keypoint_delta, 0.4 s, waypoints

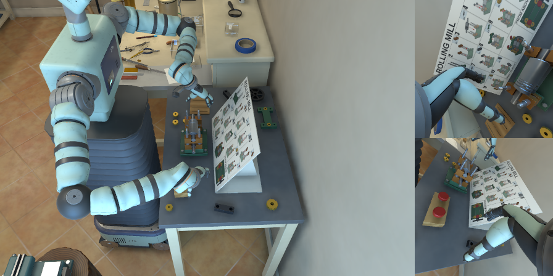R -35 943 606, 0 100 0, 54 0 84, 81, tips 13 -10 103, 18 88 105, 3 89 105. L -38 918 1005, -15 95 28, -98 -19 10, 81, tips 13 10 103, 18 -87 105, 4 -89 105. Base. Camera 1113, 0 75 66, 100 0 0

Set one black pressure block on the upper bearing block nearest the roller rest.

R500500501500499500500499500t500500500i500501500m500500500 L554518600495472547469508489t500500501i500498500m500500500 B500500500
